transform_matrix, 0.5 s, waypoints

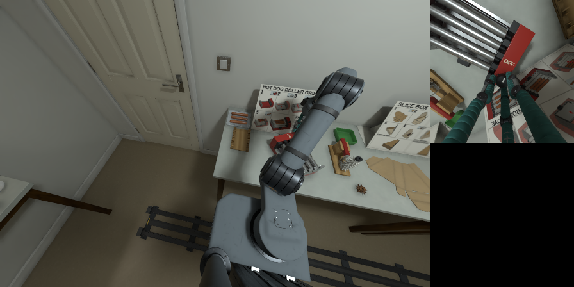R 619 -189 1009, 1 0 -100, -13 99 0, 28. Base. Camera 8 183 1675, 53 11 -84, 20 -98 0
matrix: -0.992 -0.126 0.009 0.619 -0.126 0.992 -0.004 -0.189 -0.008 -0.005 -1.000 1.009; gripper: 0.028
base: 0.000 0.000 0.000

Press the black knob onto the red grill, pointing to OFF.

matrix: -0.988 -0.152 0.008 0.619 -0.152 0.988 -0.004 -0.187 -0.008 -0.005 -1.000 0.999; gripper: 0.016
